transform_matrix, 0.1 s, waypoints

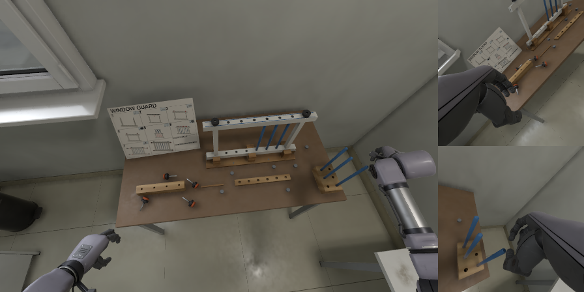R 475 -637 300, 0 0 -100, 71 -70 0, 8, tips 16 30 108, 22 63 110, 5 44 74, -11 40 66, -27 38 60. L 288 345 263, 0 -1 -100, -97 26 0, 41, tips 15 -19 124, 23 -74 125, 5 -75 126, -11 -40 66, -27 -38 59. Base. Head -6 60. Camera 226 -7 990, 50 -6 -87, -11 -99 0
right matrix: 0.704 0.710 -0.002 0.475 0.710 -0.704 0.002 -0.637 0.000 -0.003 -1.000 0.300; gripper: 0.008; thumb: 0.016 0.030 0.108; index: 0.022 0.063 0.110; middle: 0.005 0.044 0.074; ring: -0.011 0.040 0.066; little: -0.027 0.038 0.060
left matrix: -0.259 -0.966 0.002 0.288 -0.966 0.259 -0.005 0.345 0.005 -0.003 -1.000 0.263; gripper: 0.041; thumb: 0.015 -0.019 0.124; index: 0.023 -0.074 0.125; middle: 0.005 -0.075 0.126; ring: -0.011 -0.040 0.066; little: -0.027 -0.038 0.059
base: 0.000 0.000 0.000
head: -0.111 1.046

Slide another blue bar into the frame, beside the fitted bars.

right matrix: 0.703 0.711 0.003 0.475 0.711 -0.703 -0.005 -0.637 -0.001 0.006 -1.000 0.281; index: 0.022 0.062 0.110
left matrix: -0.255 -0.967 0.000 0.289 -0.967 0.255 -0.010 0.345 0.009 -0.003 -1.000 0.263; middle: 0.005 -0.076 0.126; ring: -0.012 -0.040 0.065
base: 0.000 0.000 0.001
head: -0.108 1.046
